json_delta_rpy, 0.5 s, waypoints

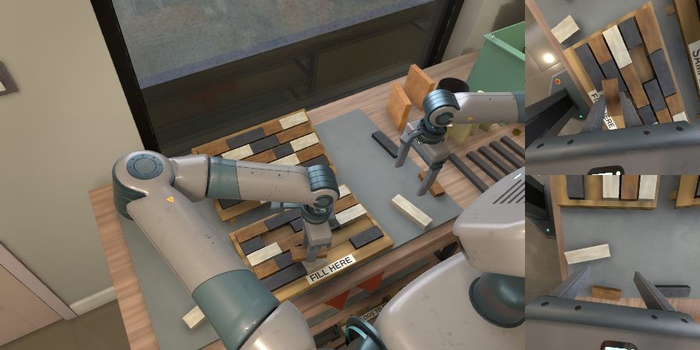R 465 -345 84, 0 1 -100, 99 -13 0, 103. L 397 39 84, 0 1 -100, 95 -31 0, 33. Base. Camera 13 346 957, 58 -28 -77, -45 -89 -2

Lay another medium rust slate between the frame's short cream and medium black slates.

{"right": {"position": {"x": -17.5, "y": -89.7, "z": -19.7}, "rotation": {"roll": -0.2, "pitch": 0.0, "yaw": -1.9}}, "left": {"position": {"x": -16.6, "y": -86.5, "z": -6.6}, "rotation": {"roll": -0.6, "pitch": 0.2, "yaw": 17.4}, "grip": 0.00}, "base": {"forward": 0.1, "left": 0.1, "turn_left": 0.0}}
